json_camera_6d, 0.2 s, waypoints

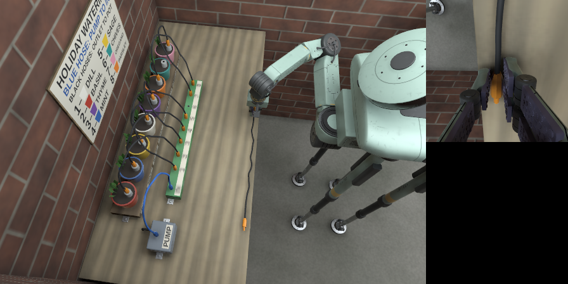R 186 -139 1316, 4 31 95, -99 -11 7, 14. Base. Camera 1131, 0 -45 -89
{"arm": {"position": [0.186, -0.139, 1.316], "rotation": [-0.127, 0.946, -0.299, -0.991, -0.110, 0.075], "gripper": 0.014}, "base": [0.000, 0.000, 0.000]}

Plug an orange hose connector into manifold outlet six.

{"arm": {"position": [0.186, -0.144, 1.306], "rotation": [-0.138, 0.942, -0.306, -0.990, -0.122, 0.073], "gripper": 0.000}, "base": [0.000, 0.000, 0.000]}
